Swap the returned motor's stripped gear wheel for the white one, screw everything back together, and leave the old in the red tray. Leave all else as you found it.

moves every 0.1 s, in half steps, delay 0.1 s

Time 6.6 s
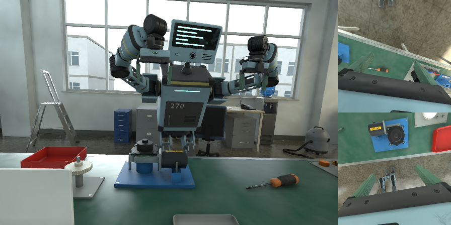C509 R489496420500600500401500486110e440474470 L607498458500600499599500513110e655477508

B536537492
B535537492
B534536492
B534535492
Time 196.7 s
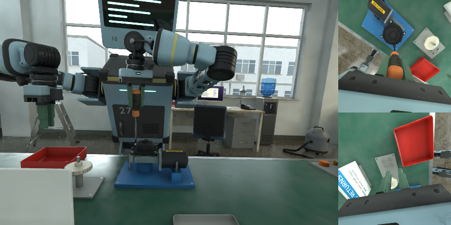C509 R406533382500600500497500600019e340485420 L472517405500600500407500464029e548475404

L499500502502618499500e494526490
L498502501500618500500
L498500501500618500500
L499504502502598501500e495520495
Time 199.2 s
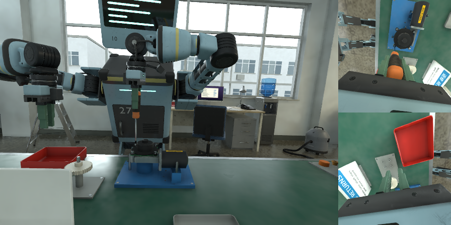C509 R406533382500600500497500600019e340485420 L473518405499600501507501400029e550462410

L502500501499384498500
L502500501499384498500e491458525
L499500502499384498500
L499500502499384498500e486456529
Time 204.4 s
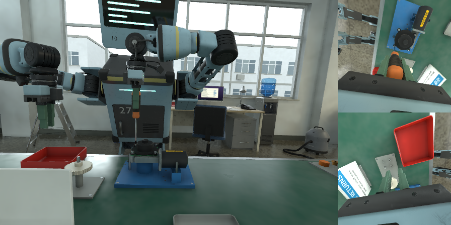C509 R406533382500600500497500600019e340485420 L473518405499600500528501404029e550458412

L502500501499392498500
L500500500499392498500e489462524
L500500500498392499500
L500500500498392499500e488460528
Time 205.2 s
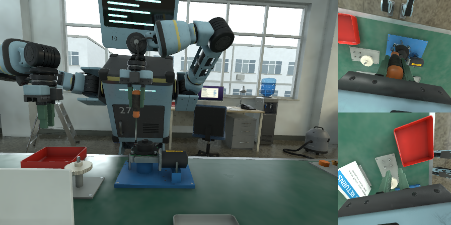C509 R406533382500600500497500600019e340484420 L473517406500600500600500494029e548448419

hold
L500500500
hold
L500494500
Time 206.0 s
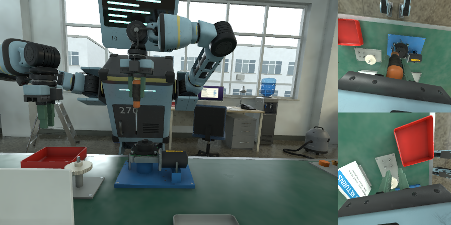C509 R406533382500600500497500600019e340485420 L475504405500600500599500489029e552453416

R538500512 L588454486500520500500e573520520
R574500526 L616476483500526500500e595528531
R604500536 L631492483500528500500e602540537
R619500542 L631500481500530500500e596546542
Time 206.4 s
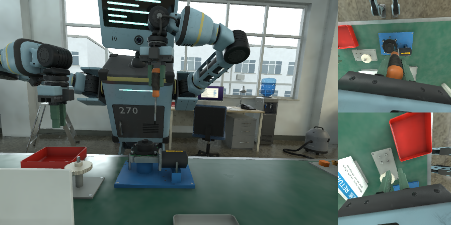C509 R417533385500600500497500600019e344483416 L494498402499600500597501475029e565457420

R623500543 L629500481501530498500e589538553
R621502543 L627500482501530498500e580538556
R621506543 L627500482500530500500e572542556
R623512545 L629502481500530500500e564544556
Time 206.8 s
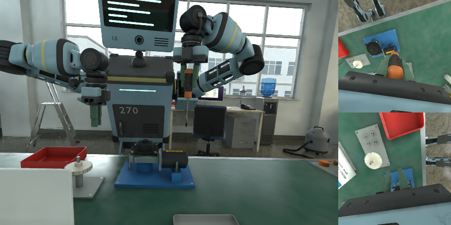C509 R444534395500600500496500600019e364478403 L522498398500600500589500454029e585466431

R619524542 L629502481500530500500e552540553
R610538538 L625502481500528500500
R578552527 L606500483501524498500
R543558516 L582500487499518498500
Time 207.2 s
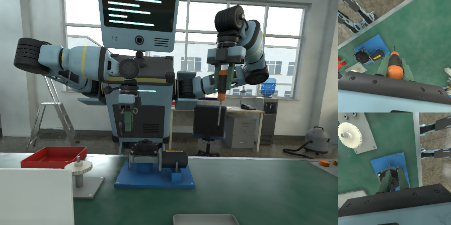C509 R469540404500600500496500600019e390477395 L550498394499600500577501436029e597476443

R517538505 L544498491499510498500e511506520
R504512501 L513498497500504500500e504498509
Le499496502
L498500499
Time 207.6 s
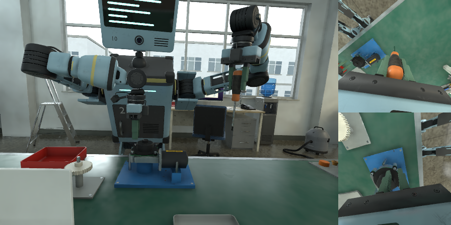C509 R473547405500600500497500600019e397481393 L558498392500600500572500431029e600478447

hold
hold
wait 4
R498518499500500500497
R498536499
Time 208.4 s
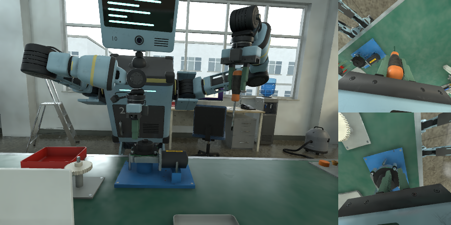C509 R473547405500600500496500600017e397482393 L558498392500600500572500431029e600478447

R498534499
R500522500
R500512500
hold
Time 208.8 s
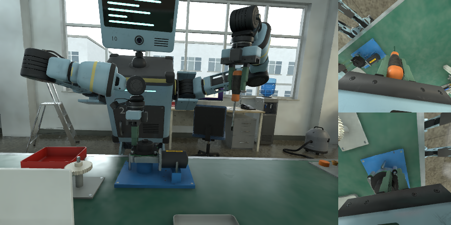C509 R472553405500600500496500600016e397485392 L558498392500600500572500431029e600478447

hold
hold
R500500500499500502484
hold
hold
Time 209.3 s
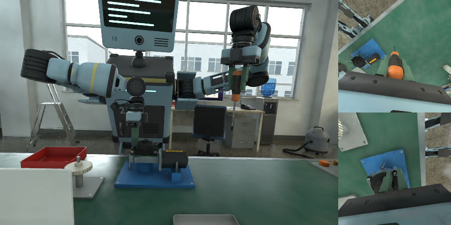C509 R472554405500600500496500600008e398485392 L558498392500600500572500431029e600478447

hold
R500498500
R500492500
R500492500e499490502
Re499490502
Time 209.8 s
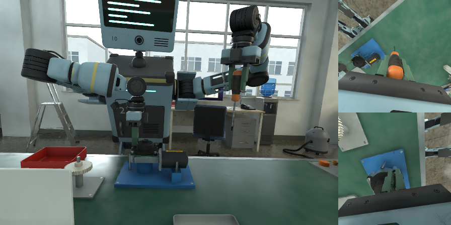C509 R472553405499600500496500600008e397485392 L558498392500600500572500431029e600478447

hold
R500500500
hold
R500488500
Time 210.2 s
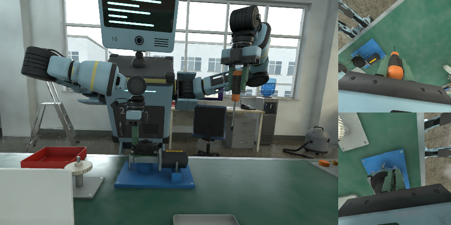C509 R472552405500600500496500600008e398484393 L558498392500600500572500431029e600478447

R498466499
R480458490
R447468475
R417480461
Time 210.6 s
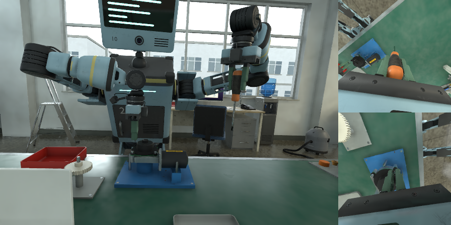C509 R471547404499600500496500600008e395481393 L558498392500600500572500431029e600478447

R399490451
R392496447e391506529
R390498448e395508536
R392498448e404510541
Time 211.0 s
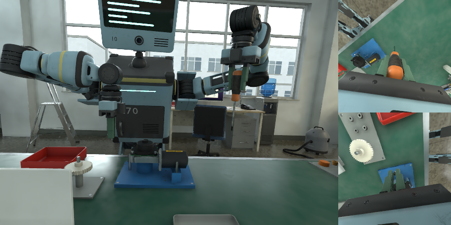C509 R450544394500600500496500600008e373481398 L558498392500600500572500431029e600478447

R390502448e412514545
R392508448e422518545
R394518449e430522546
R405542454500502500500e442528540
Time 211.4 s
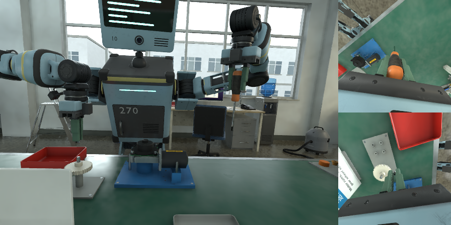C509 R426544383500600500496500600008e353485408 L558498392500600500572500431029e600478447

R423572463
R449586474
R474580487
R492556498
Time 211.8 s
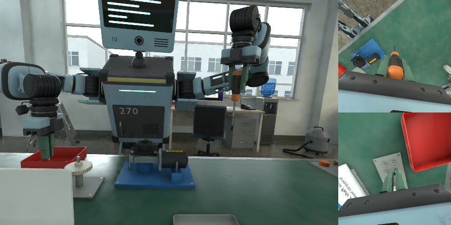C509 R408560374500600501497499600008e343495414 L558498392500600500572500431029e600478447

R500526500
hold
hold
hold
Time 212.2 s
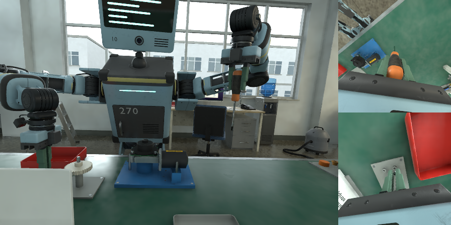C509 R408566374500600500497500600008e343496414 L558498392500600500572500431029e600478447

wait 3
R500502500
R501506498500498500500
R501508498
R500510500
R500510500
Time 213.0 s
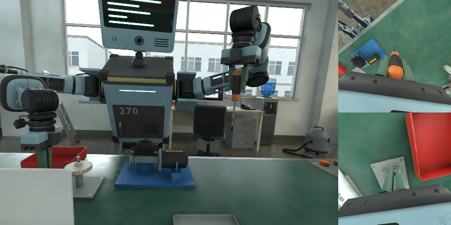C509 R408567374500600500496500600008e344497414 L558498392500600500572500431029e600478447

R500510500
R500510500
R500510500
R500510500
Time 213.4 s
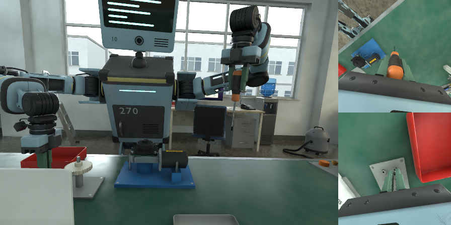C509 R408569374500600500496500600008e344498413 L558498392500600500572500431029e600478447

R500510500
R500510500
R500510500
R500510500
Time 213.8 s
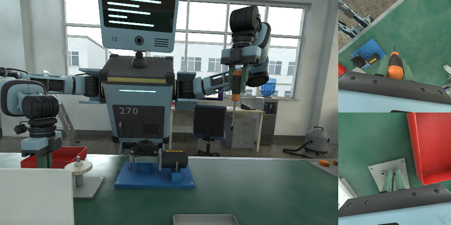C509 R408571374500600500496500600008e344499413 L558498392500600500572500431029e600478447

R500510500
R500508500
hold
hold
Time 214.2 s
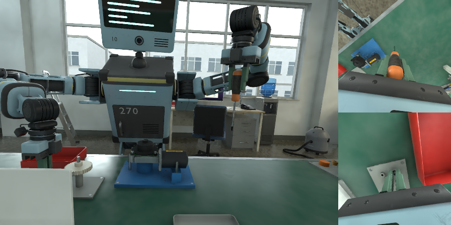C509 R408573374500600500496500600008e344500413 L558498392500600500572500431029e600478447

R500500500500500500510
R500500500500500500508
hold
hold
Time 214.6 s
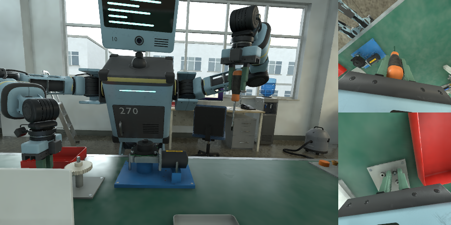C509 R408573374500600500496500600016e344500413 L558498392500600500572500431029e600478447

hold
hold
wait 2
R504462501e499478502
R510422503e499460504
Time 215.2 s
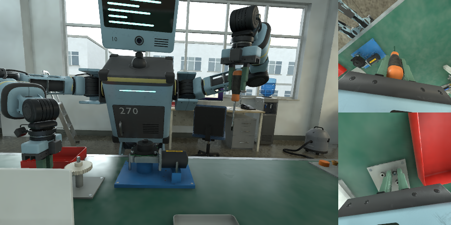C509 R408573374500600500496500600016e344500413 L558498392500600500572500431029e600478447

R530398506e512454493
R553398510e528456479
R583418516e553456464
R607446518500500500503
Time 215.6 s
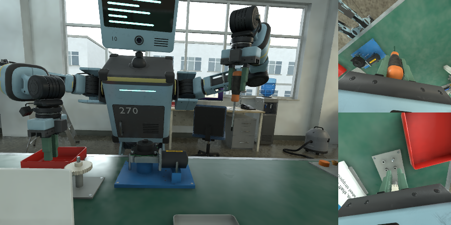C509 R415554375500600500496500600016e347491411 L558498392500600500572500431029e600478447

R620478522
R627492521
R628500524e610486453
R628502524
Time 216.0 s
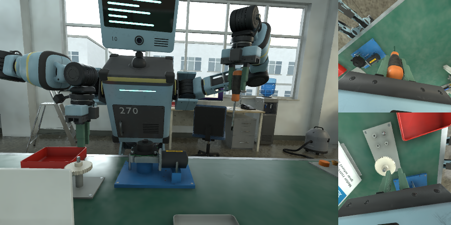C509 R440546379499600500496500600019e366485400 L558498392500600500572500431029e600478447

R624502523
R616506523
R587510517
R551514509
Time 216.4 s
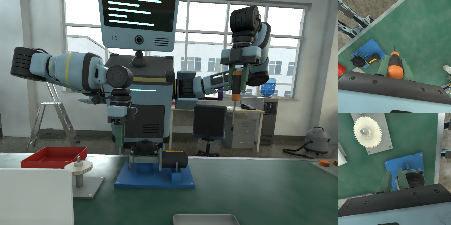C509 R467547385499600500496500600019e391484393 L558498392500600500572500431029e600478447

R522508502
hold
R500500500
hold
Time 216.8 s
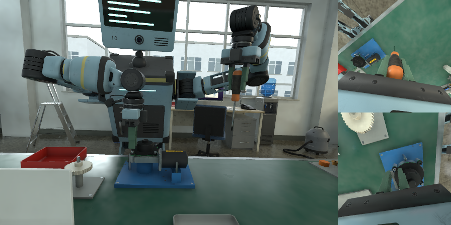C509 R474549386500600500497500600019e398485392 L558498392500600500572500431029e600478447

hold
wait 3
R498520501500500500497
R496536501
R498526499
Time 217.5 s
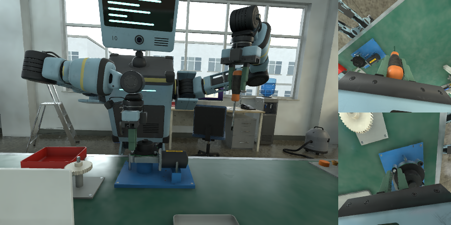C509 R473553386500600500496500600016e397488392 L558498392500600500572500431029e600478447

R501506498
hold
hold
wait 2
R500500500500500500484
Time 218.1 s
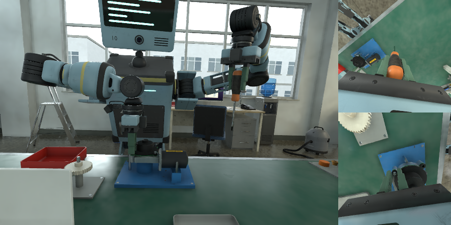C509 R474553386500600500496500600016e397488392 L558498392500600500572500431029e600478447

hold
hold
hold
R500498500
R500494500
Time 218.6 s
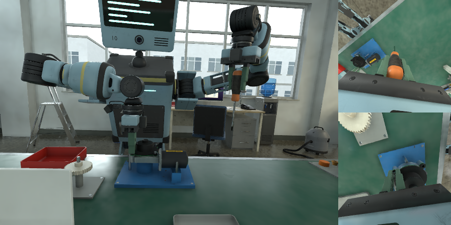C509 R474553386500600500496500600008e397488392 L558498392500600500572500431029e600478447

R500492500
hold
hold
hold
R498478499
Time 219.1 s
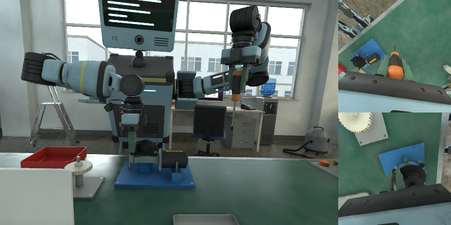C509 R474552386500600500496500600008e397488392 L558498392500600500572500431029e600478447

R492458498e490472506 Le500502500
R464460488e463470509
R431476480
R402486470
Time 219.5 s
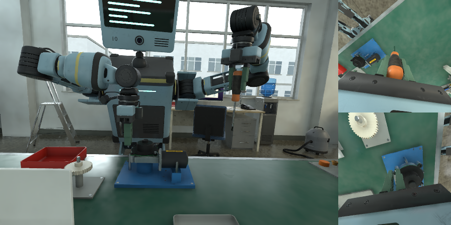C509 R468545384500600500496500600008e394483393 L558498392499600500572500431029e600478447

R389492464
R386498463
R387502464
R387502464e414506537
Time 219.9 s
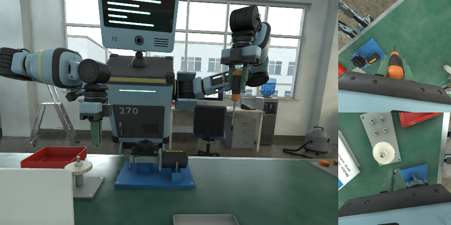C509 R441544376500600500496500600008e368485399 L558498392500600500572500431029e600478447

R387504464e419508541
R390516462e427516541
R395538466e438522537
R416566472
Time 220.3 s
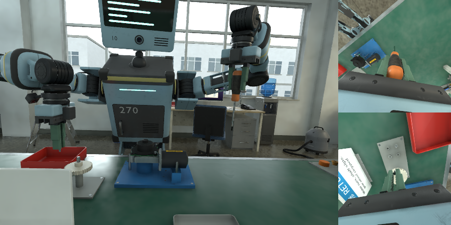C509 R417548368500600500496500600008e352488408 L558498392500600500572500431029e600478447

R441586480
R466588489
R487570494
R498540499
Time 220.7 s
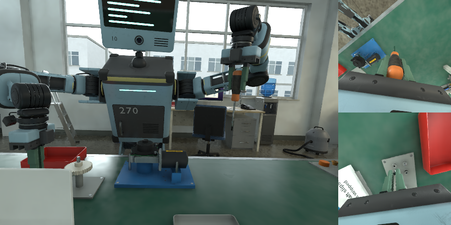C509 R409564365500600500496500600008e348495410 L558498392500600500572500431029e600478447

R500512500
R500500500
hold
hold
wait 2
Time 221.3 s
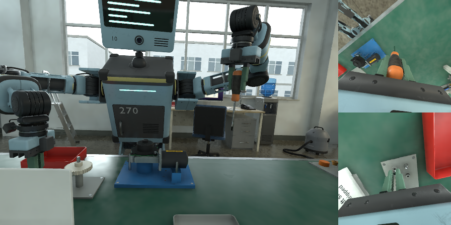C509 R409567365500600500496500600008e348497410 L558498392500600500572500431029e600478447

hold
R502502501
R502506501
R502510501
R502510501
R500510500
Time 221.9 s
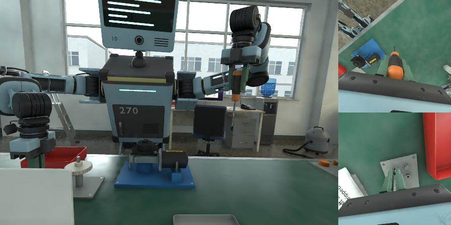C509 R409569365500600500497500600008e348498410 L558498392500600500572500431029e600478447

R501510498
R501510498
R500512500
R499512502
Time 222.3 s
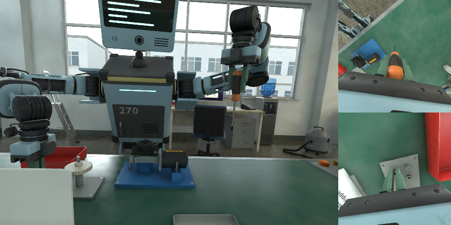C509 R409571365500600500497500600008e348499409 L558498392500600500572500431029e600478447

R500500500
hold
hold
hold
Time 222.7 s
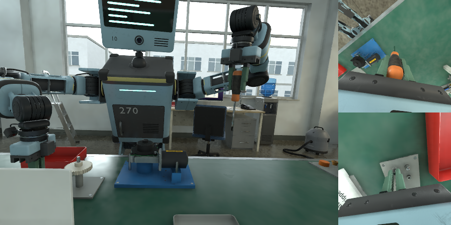C509 R409571365500600500497500600008e348499409 L558498392500600500572500431029e600478447

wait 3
R500502500
hold
R499504502
hold
R500504500
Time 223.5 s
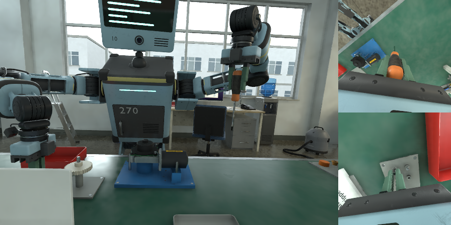C509 R409571365500600499497501600008e348499410 L558498392500600500572500431029e600478447

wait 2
R498504501
hold
R499504502
R501504502
hold
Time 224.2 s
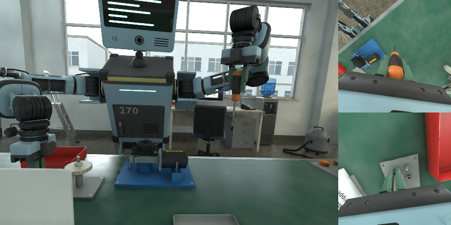C509 R409571365500600499497501600008e348499410 L558498392500600500572500431029e600478447

hold
R502502499
hold
R501504498
R499504498
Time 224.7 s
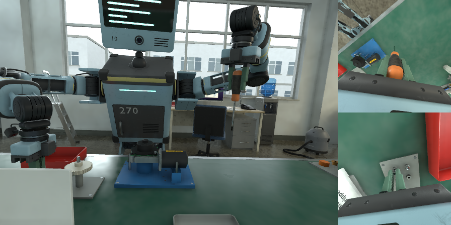C509 R409571365500600500497500600008e349499409 L558498392500600500572500431029e600478447

R497504497
R495504497
R494502498
R496504501
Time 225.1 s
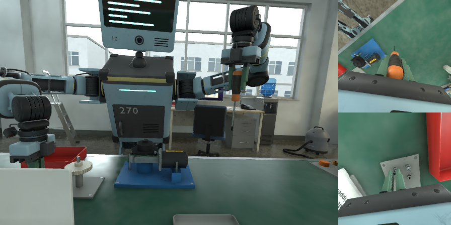C509 R409571364500600500496500600008e348499409 L558498392500600500572500431029e600478447

R497504503
R497504505
R498502508
R502500501
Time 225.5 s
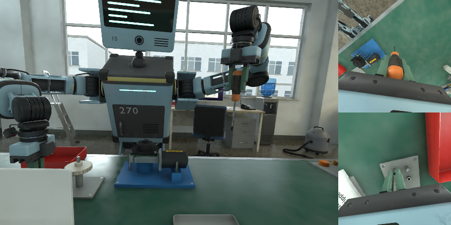C509 R408571365500600500496500600008e348499410 L558498392500600500572500431029e600478447

R501500496
R501502496
R501504498
R500504500
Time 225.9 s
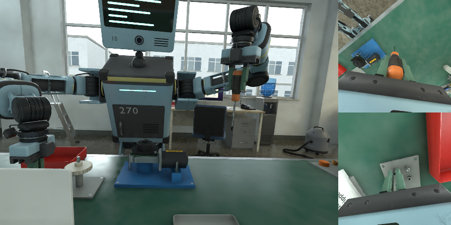C509 R409572365500600500497500600008e348500410 L558498392500600500572500431029e600478447

R500504500
R500504500
R500504500
hold
